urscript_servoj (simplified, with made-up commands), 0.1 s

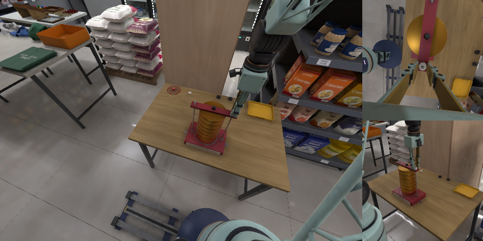R joints -14 21 126 0 33 -77, 581 132 344, 0 0 -100, 100 0 0, 31. Torso joints 166. Base. Camera 51 235 854, 58 21 -79, 34 -94 0
servoj([-0.2359, 0.3602, 2.2013, -0.0005, 0.5793, -1.3352])
rq_move(210)
set_torso([0.166])
set_base([0.000, 0.000, 0.0000])

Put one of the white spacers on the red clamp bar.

rq_move(200)
set_base([0.000, 0.000, 0.0003])
